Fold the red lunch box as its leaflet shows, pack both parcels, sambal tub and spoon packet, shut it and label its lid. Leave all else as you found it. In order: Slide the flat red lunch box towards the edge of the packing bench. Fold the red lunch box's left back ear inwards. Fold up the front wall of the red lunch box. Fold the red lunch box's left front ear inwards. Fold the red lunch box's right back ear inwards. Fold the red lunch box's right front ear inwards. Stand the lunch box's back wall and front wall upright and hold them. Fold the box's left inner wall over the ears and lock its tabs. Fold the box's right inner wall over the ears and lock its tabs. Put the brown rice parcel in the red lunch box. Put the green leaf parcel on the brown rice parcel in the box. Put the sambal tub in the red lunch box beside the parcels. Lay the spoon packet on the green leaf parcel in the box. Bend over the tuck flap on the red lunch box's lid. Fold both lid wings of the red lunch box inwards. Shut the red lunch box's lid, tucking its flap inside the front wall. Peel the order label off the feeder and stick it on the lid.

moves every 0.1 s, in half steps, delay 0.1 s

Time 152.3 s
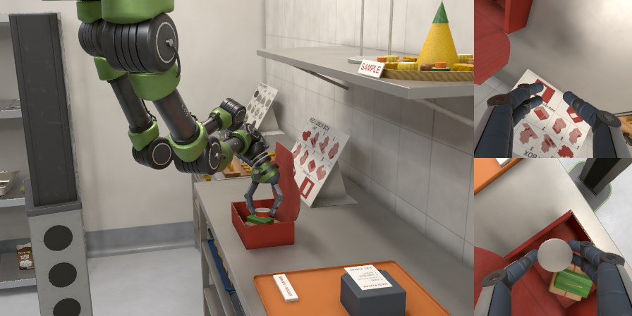C516 R515654639493597476405501532040t500472645i512529647m488531646e470590577 L512638722553585509440529575030t500524645i512477647m488477646e430605647

hold
hold
hold
R500510497
R500524497
R499546496
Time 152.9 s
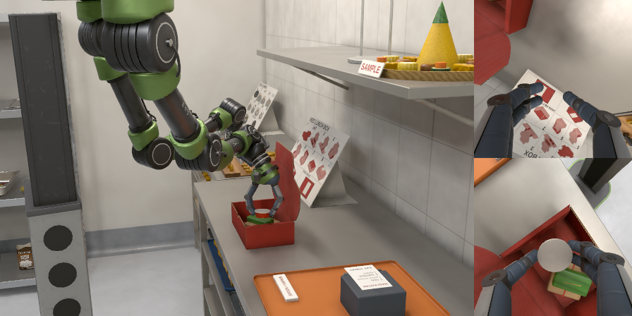C516 R515655640492597477405500532040t500472645i512529647m488531646e471589579 L511638722553585509440529575030t500524645i512477647m488477646e430605647

R499564496
R499574496
R500574497
R499562496
R500546497
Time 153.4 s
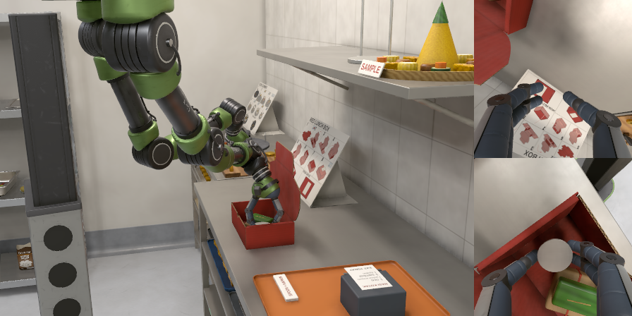C516 R515668640492597477405500532040t500472645i512529647m488531646e472585583 L512638722553585509440529575030t500524645i512477647m488477646e430605647

R499530496
R499518496
hold
hold
hold
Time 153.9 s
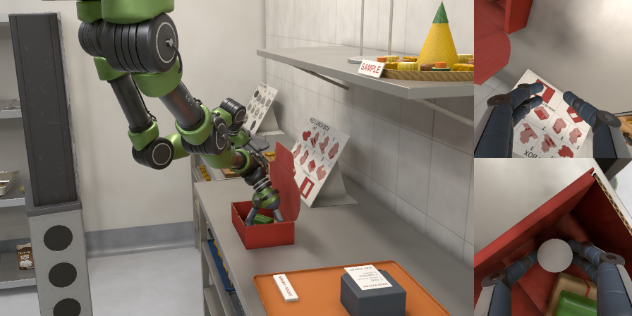C516 R516675640492597477405500532040t500472645i512529647m488531646e474580588 L512638722553585509440529575030t500524645i512477647m488477646e430605647

hold
R499500496500502500500t500507498i500492498m500498499
Rt500502500i500497500m500499500
Rt500499500i500501500m500501500
Rt500498500i500502500m500502501
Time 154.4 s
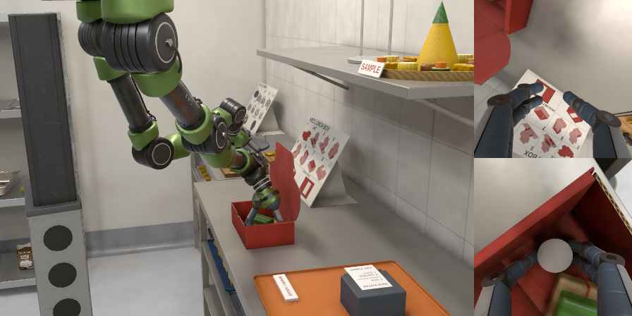C516 R516675640492597477405499532041t500472645i512530647m488531646e475579588 L511638722553585509440529575030t500524645i512477647m488477646e430605647

Rt500497500i500503500m500504501
Rt500496500i500504500m500505501
Rt500489500i500509500m500512501
Ri500507500m500514501
Rt500493500m500515501
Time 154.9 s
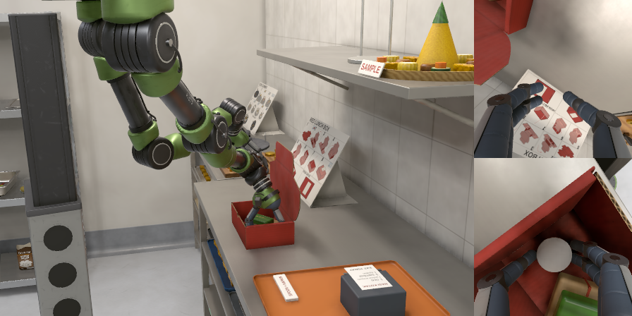C516 R516675640492597477405499532054t500464645i512537647m488534646e475579588 L512638722553585509440529575030t500524645i512477647m488477646e430605647

Rm500513500
Rm500511500
R496494496m500509500
R496486496m500506500
R497466497m500502500
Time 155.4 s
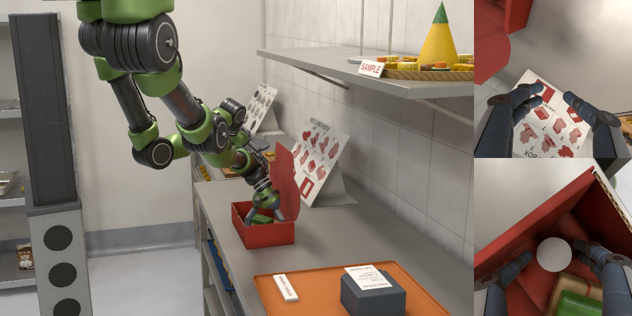C516 R516675640492597477405499532067t500460645i512539647m488548646e475579588 L512638722553585509440529575030t500524645i512477647m488477646e430605647

R499446496m500493500
R497426494m500490500
R497416494
R497424494
R499442496
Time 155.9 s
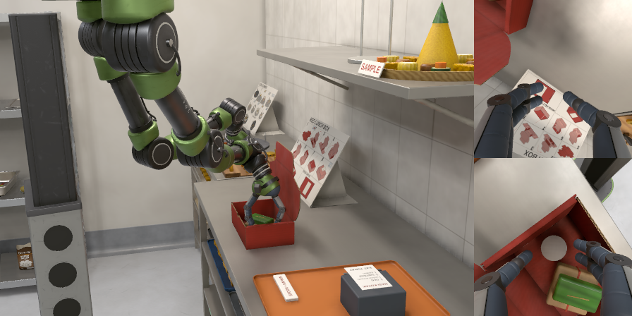C516 R516663640492597477405500532063t500459645i512539647m488541646e472587581 L512638722553585509440529575030t500524645i512477647m488477646e430605647

R499464496
hold
hold
hold
hold
R496492490500496500500t500505500i500495500m500495500
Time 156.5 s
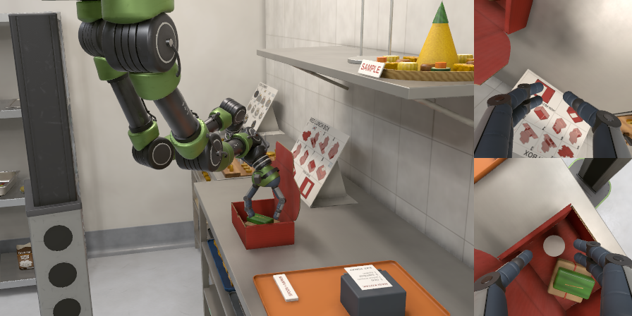C516 R516657640492597477405500532063t500459645i512539647m488540646e471589579 L512638722553585509440529575030t500524645i512477647m488477646e430605647

R492484477501492499500
R489472450501488499500t500505500i500495500m500495500
R488466419503484497500t500504500i500495500m500495500
R496476387503480497500i500498500m500498500
R507492360503480497500t500506499i500495499m500495500
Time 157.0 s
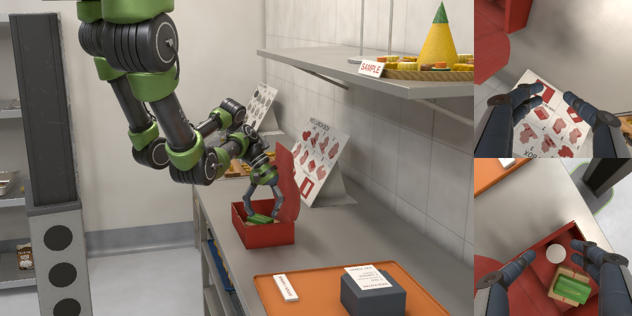C516 R514653632494597478403500526051t500465645i512534647m488534646e468595571 L512638722553585509440529575030t500524645i512477647m488477646e430605647

R520506345504478499500t500501500i500498500m500499500
R529516340509476498500t500504499i500496499m500496499
R535518340511472498500t500499500i500501500m500500501
R536520339516468496500i500501500m500500501
R532520340517466498500t500498501m500501501
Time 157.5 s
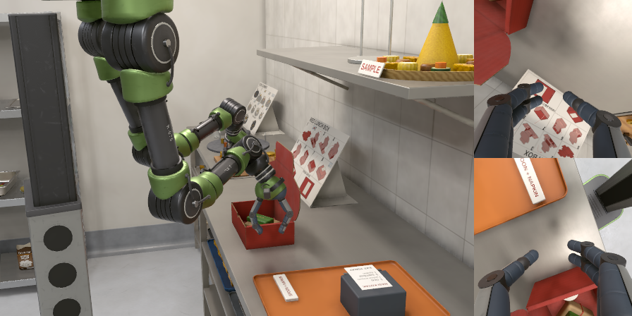C516 R520655601499599483400501509045t500469645i512531646m488531646e459608542 L512638722553585509440529575030t500524645i512477647m488477646e430605647

R526522340517464501500
R515524345518466502500
R507524355520470504500
R500520385515478502500
R498514418511486500500
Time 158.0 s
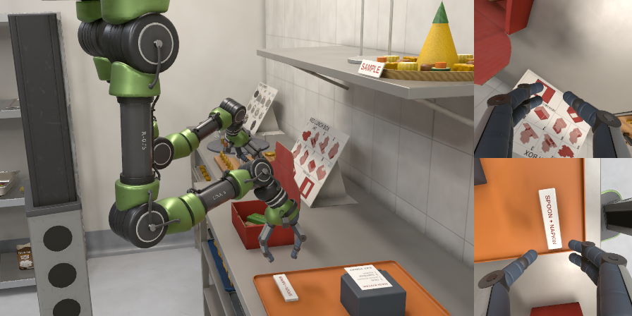C516 R524660570499600496401499485047t500467646i512532646m488532647e441610517 L512638721553585509440529575030t500524645i512477647m488477646e430605647

R498508453
hold
R498500491501500499500
hold
hold
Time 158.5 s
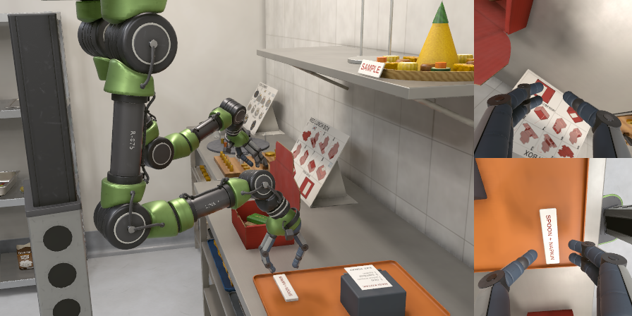C516 R524661562500600500402500481047t500467646i512532646m488532647e433609514 L512638722553585509440529575030t500524645i512477647m488477646e430605647

hold
hold
hold
R500500500
hold
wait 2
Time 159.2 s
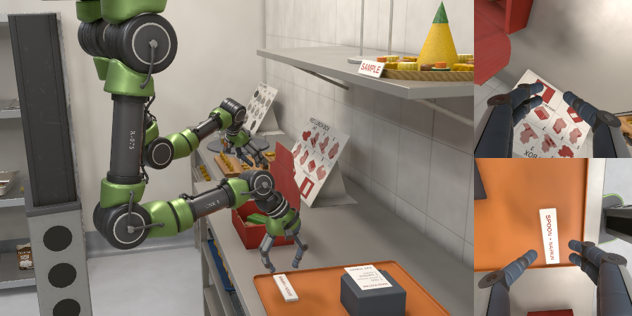C516 R524661562500600500402500481047t500467646i512532646m488532647e433609514 L512638722553585509440529575030t500524645i512477647m488477646e430605647

R499510499
R499522499
R501542499
R503558497
R504564499
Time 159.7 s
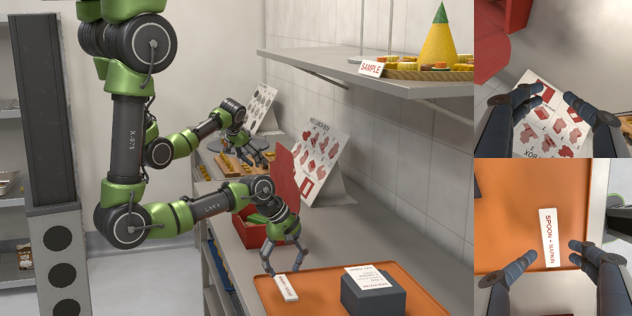C516 R524666562500600500402500481047t500467646i512532646m488532647e433609514 L512638722553585509440529575030t500524645i512477647m488477646e430605647

R501558499
R500544497
R499530499
R499516499
hold
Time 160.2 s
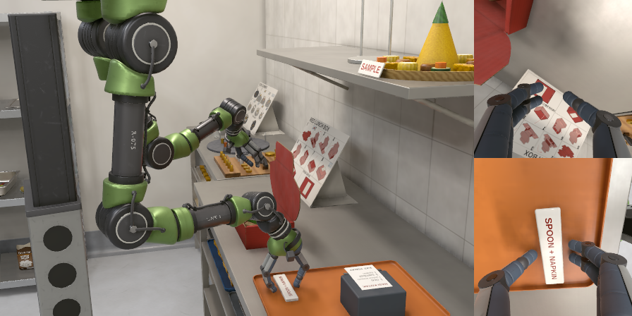C516 R525675562500600500402500481047t500467646i512532646m488532647e434609515 L512638722553585509440529575030t500524645i512477647m488477646e430605647

hold
hold
hold
Rt500505500i500495500m500495500
hold
Rt500505500
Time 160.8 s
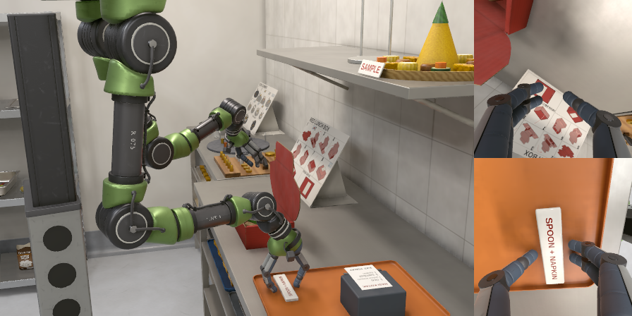C516 R525675562500600500402500481045t500468646i512530646m488532647e434609515 L512638721553585509440529575030t500524645i512477647m488477646e430605647

Rt500505500i500495500m500495500
Rt500505500i500495500m500495500
Rt500505500m500495500
Rt500505500i500495500m500495500
Rt500505500i500495500m500495500
